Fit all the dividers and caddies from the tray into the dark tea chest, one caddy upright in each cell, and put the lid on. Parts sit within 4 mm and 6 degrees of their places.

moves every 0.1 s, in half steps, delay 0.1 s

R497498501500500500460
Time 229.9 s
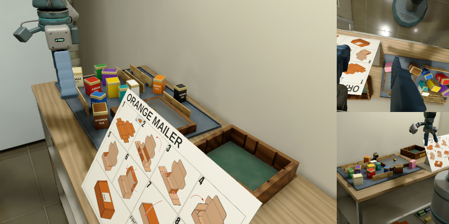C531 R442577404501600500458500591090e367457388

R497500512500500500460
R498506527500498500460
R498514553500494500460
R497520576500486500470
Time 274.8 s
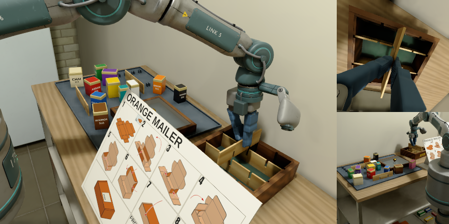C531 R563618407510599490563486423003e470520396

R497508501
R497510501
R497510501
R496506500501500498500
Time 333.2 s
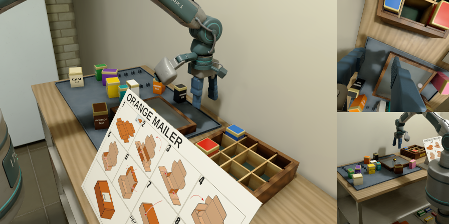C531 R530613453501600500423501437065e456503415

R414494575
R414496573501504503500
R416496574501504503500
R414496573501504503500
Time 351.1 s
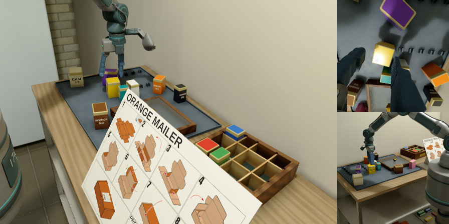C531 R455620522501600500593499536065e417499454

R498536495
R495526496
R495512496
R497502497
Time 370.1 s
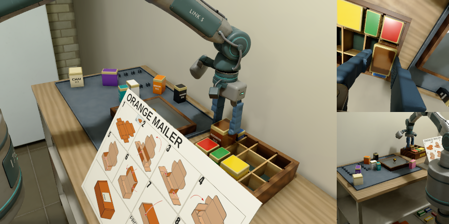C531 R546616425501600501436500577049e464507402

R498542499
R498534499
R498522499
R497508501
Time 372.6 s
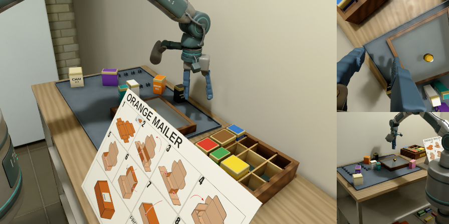C531 R524612468501600500401501511065e452503424

R458496572499434502500
R460496572502432501500
R457496573502432501500
R458494572500434500500
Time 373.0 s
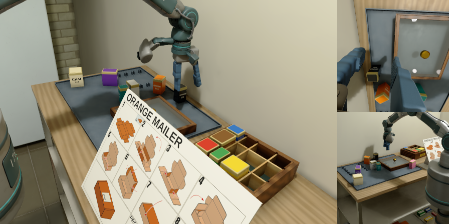C531 R515612485501600501410501457065e446506434

R458496572500434500500
R459496574500432500500
R457496575500432500500
R454496581500440500500
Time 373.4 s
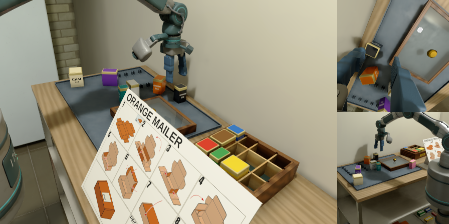C531 R508612499501600500435501424065e443510440

R451496584500454500500
R454500581500470500500
R461506570502486501500
R472514549502496501500
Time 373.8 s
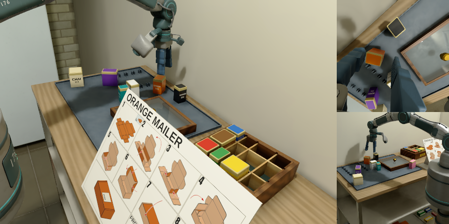C531 R499611517501600500466500406065e438519449

R481518527
R490514509
R496506500
hold
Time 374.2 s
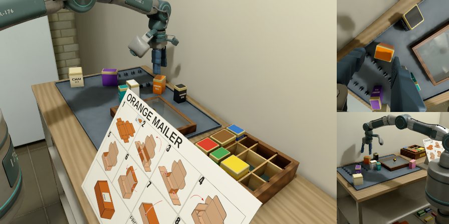C531 R495615525500600500467500405065e436528453

hold
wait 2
R499496493
R499494491
hold
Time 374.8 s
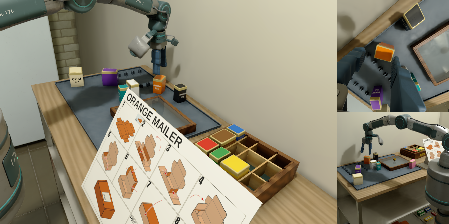C531 R495616525500600500467500405065e436528453

hold
hold
R499512497
R500528496
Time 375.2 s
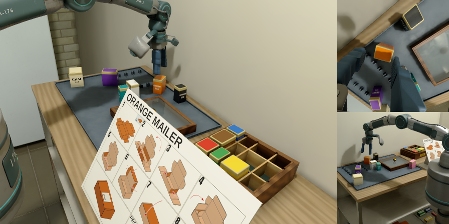C531 R495615524500600500467500405065e436527453

R500540496
R500540496
R499534497
R498524499
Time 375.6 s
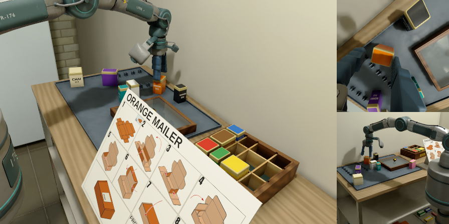C531 R496623524500600500467500405065e437532454

R498510499
R497502497
hold
R498496495501500498460
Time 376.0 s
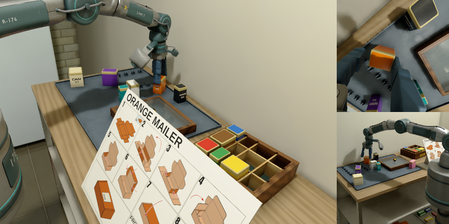C531 R496626525500600500467500406065e437536454

R498496495501500498460
R497496497500500500460
R499496497500500500460
R499496497500500500490
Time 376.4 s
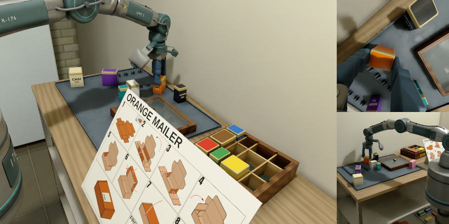C531 R496626525501600500467500406053e437535454

R498496495500500500490
R498496495500500500490
R498496495
hold
hold
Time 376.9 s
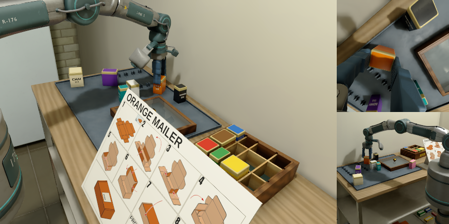C531 R496627525501600500467500406053e437536454

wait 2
R497480497
R497462497
R497440497
R499426493
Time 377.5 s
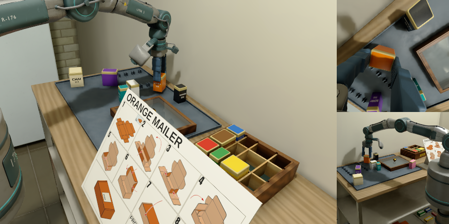C531 R496622525501600500467500406053e437534454

R503410488
R505404476
R518424445
R531452413500502500500
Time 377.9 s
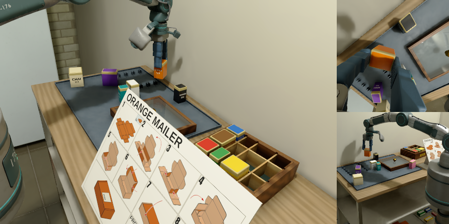C531 R497605522501600500467500405053e436522452

R539478393502506501500
R540490391500510500500
R540494391500514500500
R539496393498516499500
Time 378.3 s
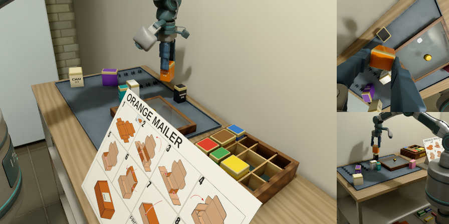C531 R505601501501600501463501407053e439504440

R539494393500518500500
R539494393500518500500
R540494391500516500500
R540496391497516501500
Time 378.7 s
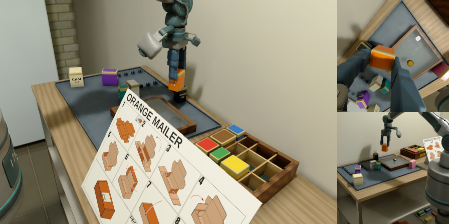C531 R514601476501600501450502413053e444494426

R541496394497518501500
R541494394500518500500
R539494393500516500500
R539494393500516500500
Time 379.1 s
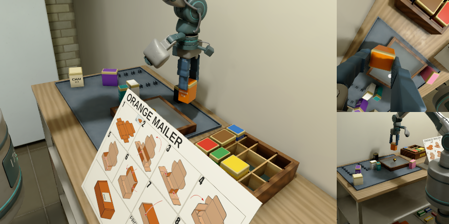C531 R522600454500600501440501420053e448490415

R539496393498518499500
R541496394498518499500
R538496395498516499500
R538496395500516500500
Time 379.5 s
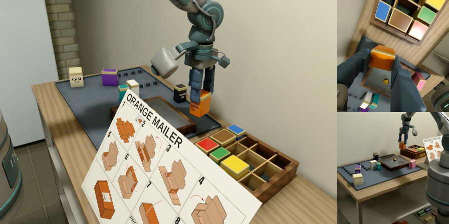C531 R529600435500600501432501427053e451489407

R538496395500516500500
R538496395500512500500
R537498398499508497500
R535500404499506497500
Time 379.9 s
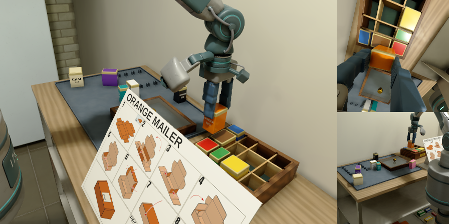C531 R537600413500600501425501434053e456490396

R529504419
R524510436
R514516460
R506516479
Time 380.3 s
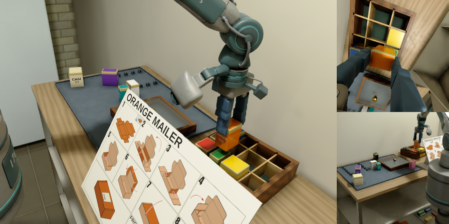C531 R543602397501600501424501435053e459493387

R500510494
hold
hold
hold
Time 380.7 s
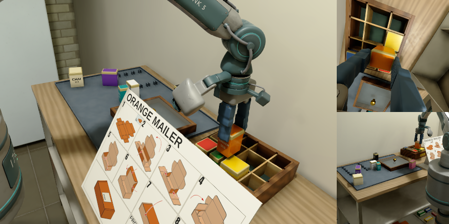C531 R544605395501600500424501436053e461495386

hold
hold
R497496503
R496496505
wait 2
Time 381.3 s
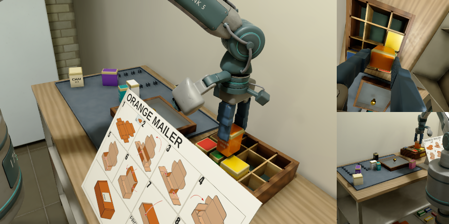C531 R544604396501600500424501436053e460495386

hold
B500498500
B501489500
B503474500
B505459500
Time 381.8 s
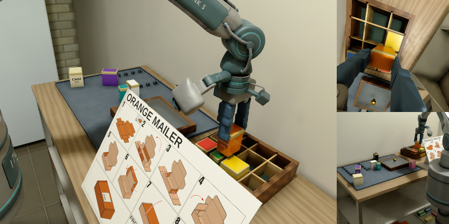C531 R544604395501600500424501436053e461495385

B507450500
B507451500
B505460500
B502477500
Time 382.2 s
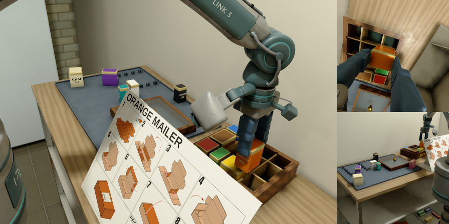C531 R555605379501600501424501436053e471495369

hold
hold
hold
hold
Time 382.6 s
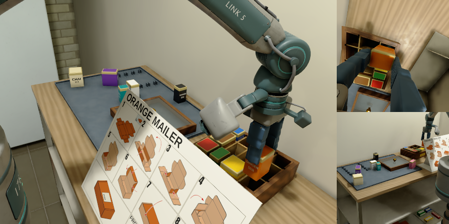C531 R557604375501600500424501435053e474494364

hold
hold
hold
R495502502
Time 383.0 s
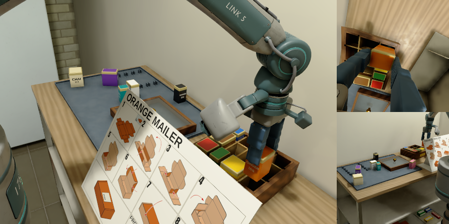C531 R558604374501600501424501436053e474495364

R496510500498502499500
R496520500
R495526502
R495530502
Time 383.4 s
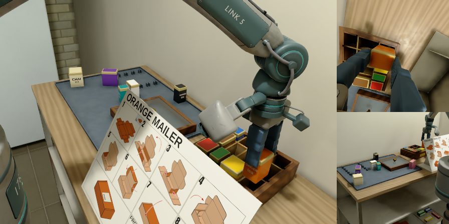C531 R557607374501600500423501436053e475496364

R496532500
R498532499
R498534499
R497542501
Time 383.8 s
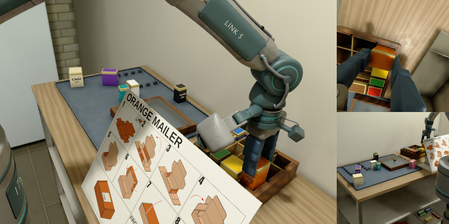C531 R557614374501600500423500436053e476499365

R497546501
R497538501
R497524501
R497510501
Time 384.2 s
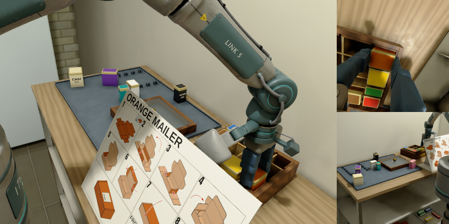C531 R557623374501600500423500436053e479505365

hold
hold
R496500500499500502510
R496500500499500502506
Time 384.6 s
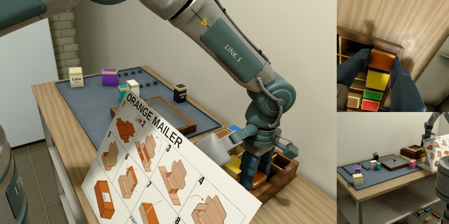C531 R557625374501600500423501436053e480506365

hold
hold
hold
hold
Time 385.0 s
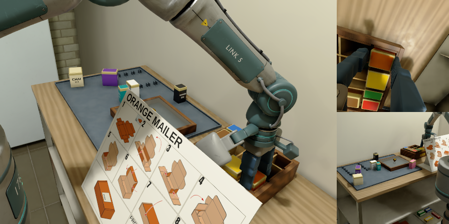C531 R557625374500600500423500436059e480506365

R496490500
R494472500
R487452510
R475442531
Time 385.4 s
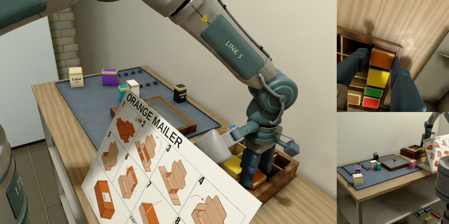C531 R557622374500600500423500436059e479505365

R459448559501500498490
R444466581
R435484592
R431492595499500502500
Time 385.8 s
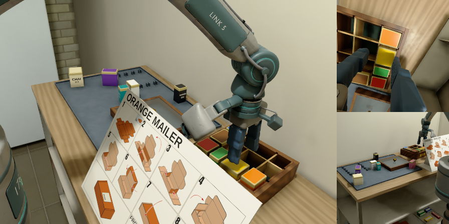C531 R548613387501600500423501436051e473494370

R431496595499502502500
R433496596
R433496596500502500500
R433494596502504501500
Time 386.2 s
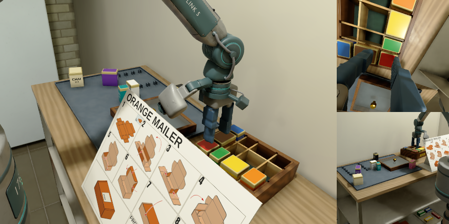C531 R535613407501600499422500437049e466489381

R431494595502504501500
R433494596502504501500
R431496595502504501500
R433496596502504501500
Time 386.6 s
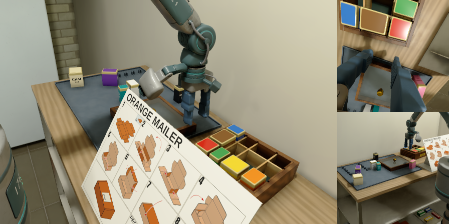C531 R522612427501600499420500440049e459486392

R434496594502504501500
R434496594502504501500
R432496593502504501500
R434496594500504500500
